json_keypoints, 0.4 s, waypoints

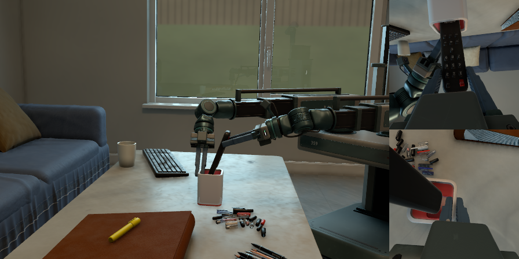R 743 -226 547, 44 42 -79, 70 -72 1, 7. L 690 -158 656, 60 -72 -34, 77 64 0, 45. Camera 1614 821 928, -62 -77 -17, -78 63 2
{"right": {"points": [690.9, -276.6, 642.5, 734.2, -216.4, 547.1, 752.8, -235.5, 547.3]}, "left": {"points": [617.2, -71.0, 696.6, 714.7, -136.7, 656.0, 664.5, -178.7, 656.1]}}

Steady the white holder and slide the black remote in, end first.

{"right": {"points": [690.8, -276.1, 643.0, 735.2, -217.0, 547.7, 751.9, -234.1, 547.9]}, "left": {"points": [634.9, -92.8, 676.1, 722.6, -154.6, 615.7, 680.1, -190.2, 615.8]}}
